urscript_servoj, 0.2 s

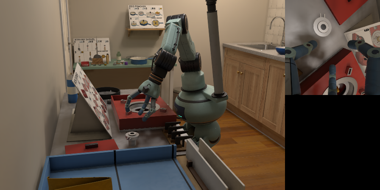R joints -53 38 74 -41 52 142, 462 471 116, 47 -2 -88, 34 -91 21, 75, tips 0 -46 146, 39 23 147, -40 23 146. Torso joints 180. Base. Camera 806 1535 535, -31 -91 -29, -95 32 0
servoj([-0.9336, 0.6565, 1.2908, -0.7215, 0.9076, 2.4721])
rq_move(120)
set_thumb([0.000, -0.046, 0.146])
set_index([0.039, 0.023, 0.147])
set_middle([-0.040, 0.023, 0.146])
set_torso([0.180])
set_base([0.000, 0.000, 0.0000])

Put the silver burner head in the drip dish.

servoj([-0.9682, 0.7617, 1.1659, -0.8599, 0.9081, 2.4897])
set_index([0.040, 0.023, 0.146])
set_base([0.000, 0.000, 0.0001])
